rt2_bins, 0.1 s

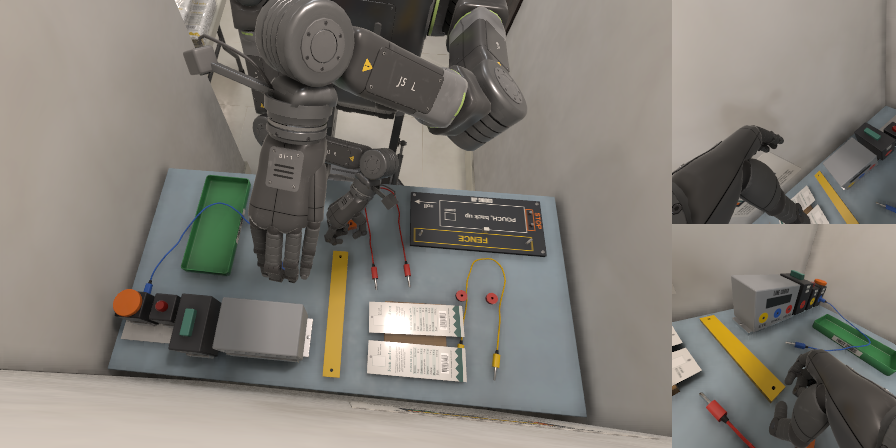R 390 65 58, 33 21 -92, 54 -84 1, 14, tips 17 26 106, 17 67 108, 6 44 74, -10 40 66, -21 39 59. L 563 13 527, 0 0 -100, -100 0 0, 96, tips 15 12 123, 21 -106 124, 4 -106 125, -13 -107 122, -28 -104 102. Base. Camera 729 124 971, -38 -10 -92, -23 97 -1

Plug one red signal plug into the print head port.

0 124 135 128 128 128 128 217 128 128 128 128 128 128 128 128 128 128 128 128 128 128 128 128 129 128 128 128 128 0 128 128 128 128 128 128 128 128 128 128 128 128 128 128 128 128 128 128
